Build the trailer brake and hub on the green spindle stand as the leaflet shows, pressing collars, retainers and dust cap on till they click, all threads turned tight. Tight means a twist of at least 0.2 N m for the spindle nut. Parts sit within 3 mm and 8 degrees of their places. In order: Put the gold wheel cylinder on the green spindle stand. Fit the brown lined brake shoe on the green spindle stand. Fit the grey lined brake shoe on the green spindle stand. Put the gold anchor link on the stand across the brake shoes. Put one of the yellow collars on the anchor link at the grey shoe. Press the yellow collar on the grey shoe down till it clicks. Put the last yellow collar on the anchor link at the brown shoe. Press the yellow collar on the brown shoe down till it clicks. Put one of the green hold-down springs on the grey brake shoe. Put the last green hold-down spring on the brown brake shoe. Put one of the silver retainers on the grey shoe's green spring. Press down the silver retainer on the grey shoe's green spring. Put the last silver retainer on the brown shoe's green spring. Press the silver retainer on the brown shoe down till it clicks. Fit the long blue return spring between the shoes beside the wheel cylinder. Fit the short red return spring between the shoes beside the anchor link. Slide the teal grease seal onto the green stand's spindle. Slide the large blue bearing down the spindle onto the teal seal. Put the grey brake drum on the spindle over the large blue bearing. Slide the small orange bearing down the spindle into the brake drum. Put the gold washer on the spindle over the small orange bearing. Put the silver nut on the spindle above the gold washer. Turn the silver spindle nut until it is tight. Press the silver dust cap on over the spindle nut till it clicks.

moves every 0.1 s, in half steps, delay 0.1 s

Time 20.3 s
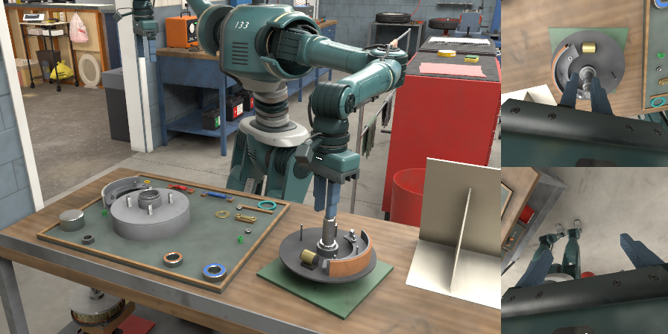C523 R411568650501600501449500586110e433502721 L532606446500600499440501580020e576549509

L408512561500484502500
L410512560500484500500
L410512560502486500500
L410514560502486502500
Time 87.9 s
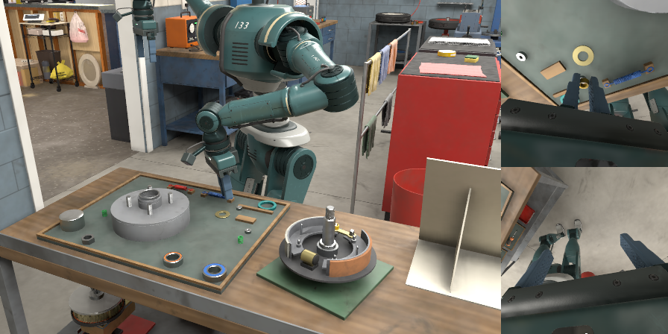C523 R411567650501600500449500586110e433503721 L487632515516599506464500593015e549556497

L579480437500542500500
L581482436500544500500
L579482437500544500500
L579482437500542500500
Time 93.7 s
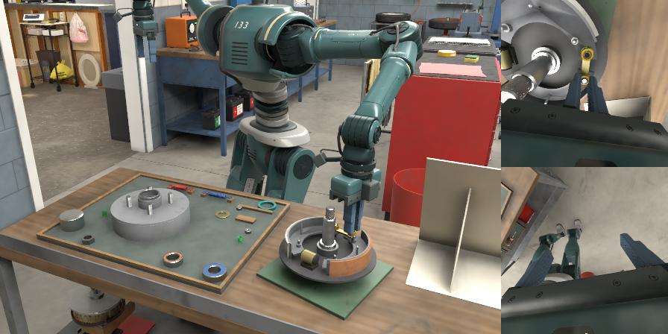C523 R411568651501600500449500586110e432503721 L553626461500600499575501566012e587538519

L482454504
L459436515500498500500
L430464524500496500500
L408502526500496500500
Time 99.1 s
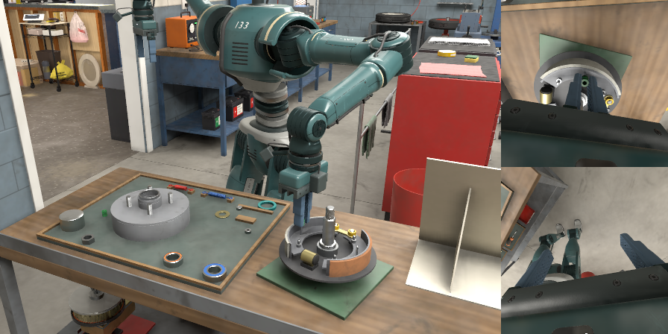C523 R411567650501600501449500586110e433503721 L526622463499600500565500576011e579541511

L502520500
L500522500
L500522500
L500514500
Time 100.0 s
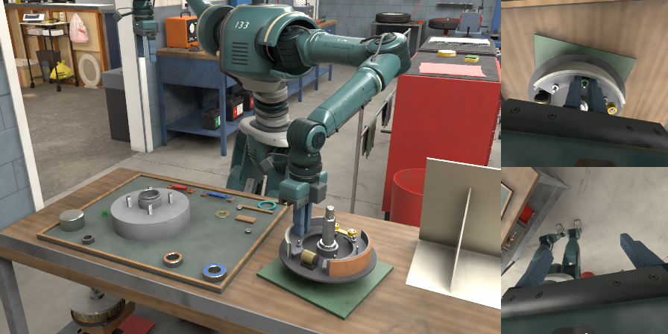C523 R411567651501600500449500586110e433502721 L526628463499600500565500576011e577542510

hold
hold
L496484500
L492458503
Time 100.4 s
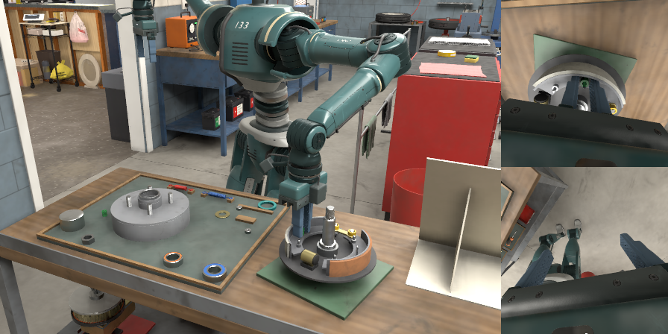C523 R411567650501600501449500586110e433503721 L526628463499600500565500576018e577542510

L477452509500488500507
L452466520500464500500
L431484528500446500500
L419494531500438500500
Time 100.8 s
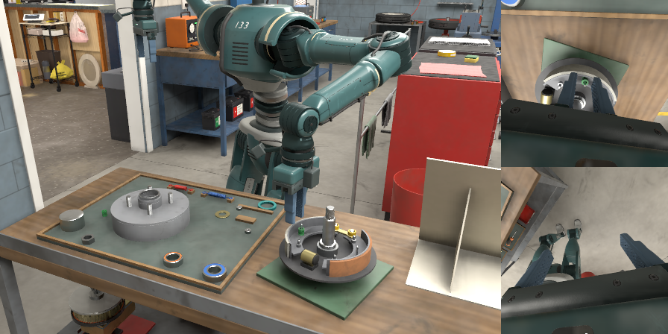C523 R411567651501600500449500586110e433502721 L521620466499600500555500583025e577542510

L415500532500438500500
L415500534500438500500
L415500532500438500500
L415500534500438500500
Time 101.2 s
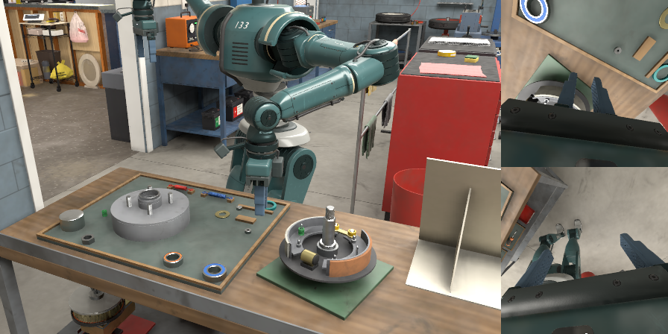C523 R411567650501600501449500586110e433502721 L503619473500600500512500599025e569546504

L417498532500438500500
L417498532500438500500
L415500532500438502500e435512477
L415500534500438502500e431514482
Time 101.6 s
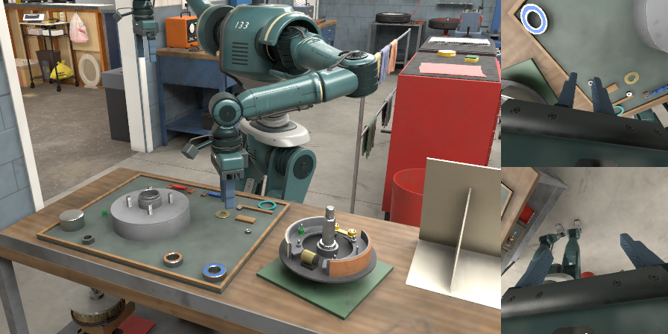C523 R411567650501600501449500586110e433502721 L484619480500600500466500594025e556551498

L415496534500438500500e426516484
L417500534500438500500
L417498532500438500500
L417500532500438500500
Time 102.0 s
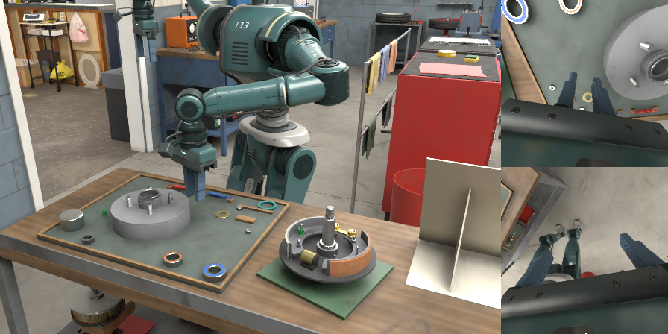C523 R411567650501600501449500586110e433502721 L465618488500600500427500568025e540554495

L415500534500438502500
L417498534500438502500
L417498532500438500500
L417500532500438500500
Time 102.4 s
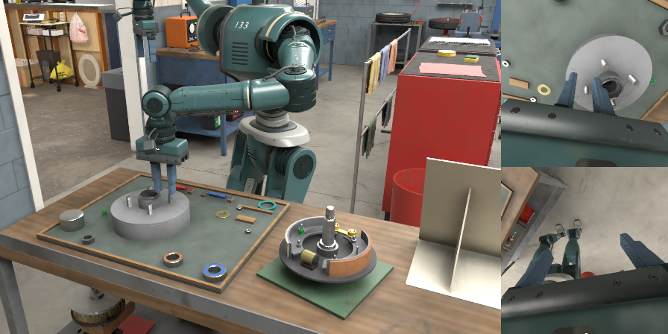C523 R411567650501600501449500586110e433502721 L447618495499600500404499527025e522558495

L417500534500438500500
L417498534498438500500
L417498532498438500500
L417498532500440502500
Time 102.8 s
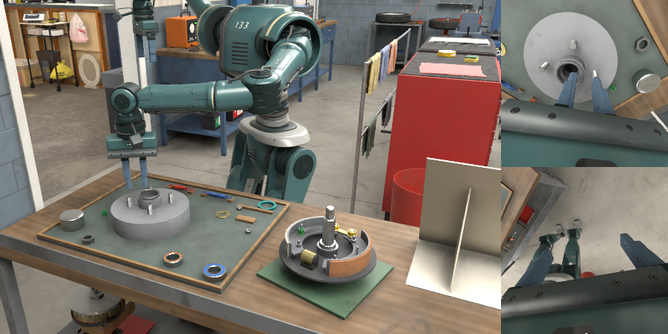C523 R411567650501600501449500586110e433502721 L428618502500600500402500480025e503560500

L423506531500440502500
L430516526500438500500
L444536520500450500500
L458562517498474502500
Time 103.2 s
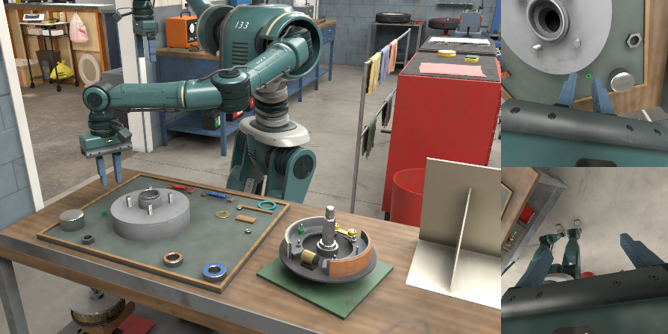C523 R411567650501600501449500586110e433502721 L411619509500600500422500438025e486561509

L473572511498490502500
L489560505500498500500
L498540500
L500518498
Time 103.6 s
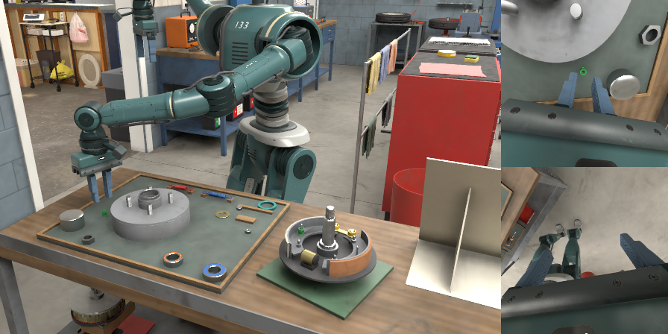C523 R411567650501600501449500586110e433502721 L405633512500600500430500428025e479567517

hold
hold
L500518504
L501536506
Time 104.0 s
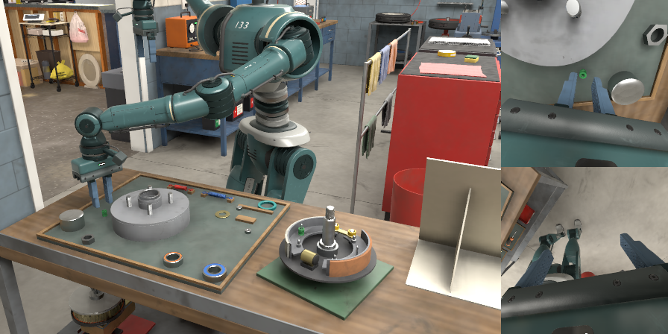C523 R411567650501600501449500586110e433502721 L405635511500600500430500428025e479568518

L501538506
L500528502
L500514500
hold
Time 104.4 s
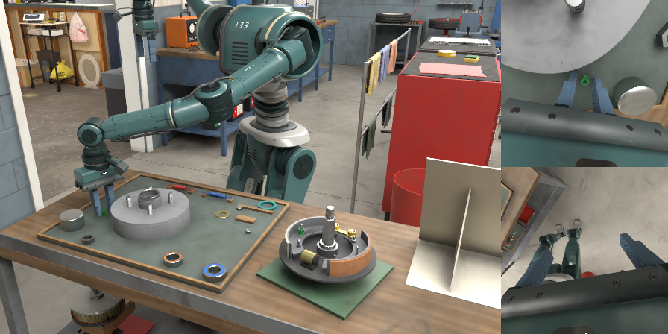C523 R411567650501600501449500586110e433502721 L405642512500600500430500429025e478571520

hold
L500500500
L500500500498500500475
hold
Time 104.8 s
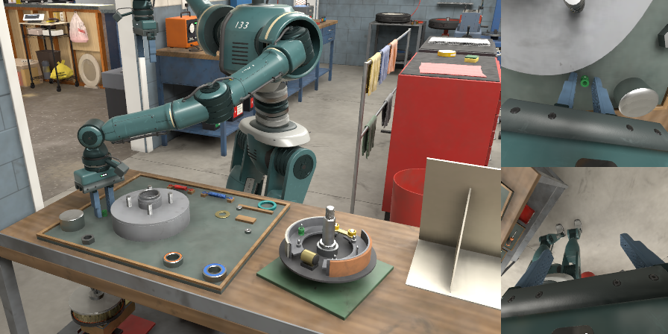C523 R411567650501600501449500586110e433502721 L405643512500600500430500429024e478571520

L500500500500500500500
hold
L500496500
L500472500
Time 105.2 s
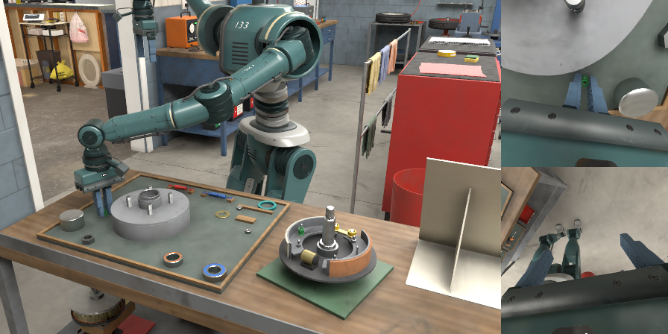C523 R411567650501600501449500586110e433502721 L405643512500600500430499429011e478571520

L500442500
L504416500
L510404497
L528408485
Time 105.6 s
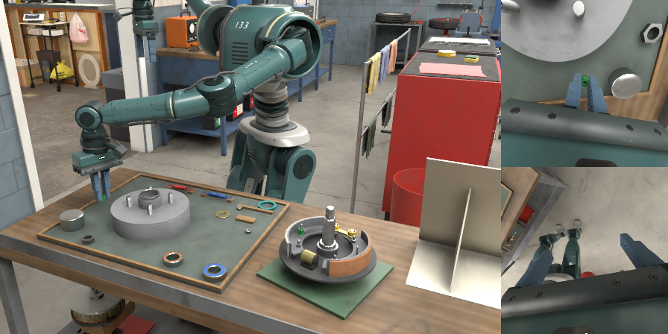C523 R411567650501600501449500586110e433502721 L405628512499600499430499429011e480566516

L552424476
L575450465
L588472458502498500500e584482446
L592486455
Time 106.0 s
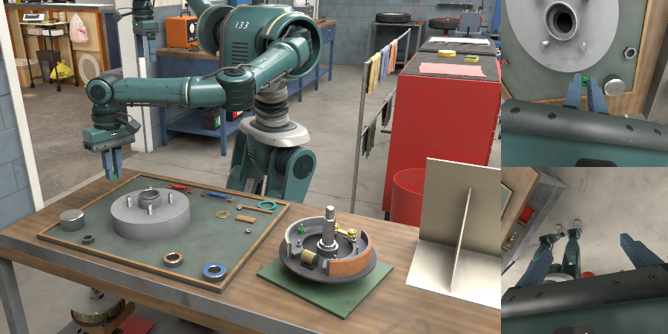C523 R411567650501600500449500586110e432503721 L418614506499600499430499428011e491560506

L594492455
L596494457500498498500
L594492455
L594492455
